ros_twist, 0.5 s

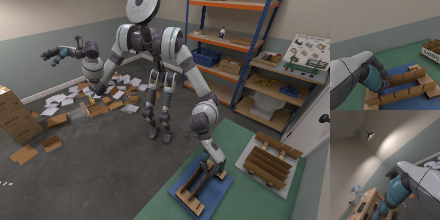R 610 -407 443, 92 -33 -22, -33 -94 7, 119, tips 21 -14 152, 30 130 154, 6 130 155. L 763 620 85, 34 -2 -94, -27 -96 -8, 0, tips 21 -47 152, 30 -64 154, 5 -66 154. Base. Camera 1141 562 793, -68 -29 -67, -37 93 -3

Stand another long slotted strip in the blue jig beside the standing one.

right_twist: {linear: {x: 0.000, y: 0.000, z: 0.000}, angular: {x: 0.00, y: 0.00, z: 0.00}}
right_gripper: {position: 0.119}
right_thumb: {thumb_x: 0.000, thumb_y: 0.000, thumb_z: 0.000}
right_index: {index_x: 0.000, index_y: 0.000, index_z: 0.000}
right_middle: {middle_x: 0.000, middle_y: 0.000, middle_z: 0.000}
left_twist: {linear: {x: -0.006, y: 0.003, z: -0.021}, angular: {x: 0.00, y: -0.02, z: 0.00}}
left_gripper: {position: 0.000}
left_thumb: {thumb_x: -0.005, thumb_y: 0.027, thumb_z: 0.009}
left_index: {index_x: 0.001, index_y: -0.019, index_z: 0.007}
left_middle: {middle_x: -0.001, middle_y: -0.009, middle_z: 0.004}
cmd_vel: {linear: {x: 0.000, y: 0.000}, angular: {z: 0.000}}
